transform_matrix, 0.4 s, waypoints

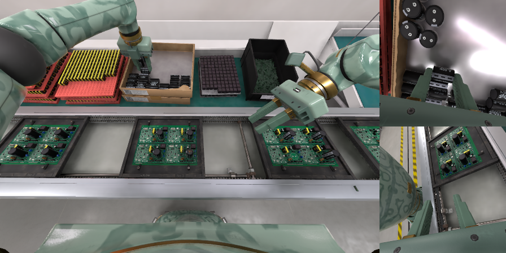R 403 -181 214, -23 71 -67, 94 -1 -34, 38. L 728 198 170, 18 1 -98, -5 -100 -2, 37. Base. Head 0 57. Camera 212 0 496, 54 0 -84, 0 -100 0
right matrix: 0.248 0.940 -0.233 0.403 0.706 -0.011 0.708 -0.181 0.663 -0.340 -0.667 0.214; gripper: 0.038
left matrix: 0.982 -0.048 0.180 0.728 -0.051 -0.999 0.011 0.198 0.179 -0.020 -0.984 0.170; gripper: 0.037
base: 0.000 0.000 0.000
head: 0.002 0.999

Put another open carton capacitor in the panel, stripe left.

right matrix: 0.247 0.941 -0.232 0.423 0.706 -0.011 0.708 -0.106 0.663 -0.339 -0.667 0.214
left matrix: 0.994 -0.024 0.104 0.678 -0.013 -0.994 -0.113 0.168 0.106 0.111 -0.988 0.220; gripper: 0.029
base: 0.000 0.001 0.000
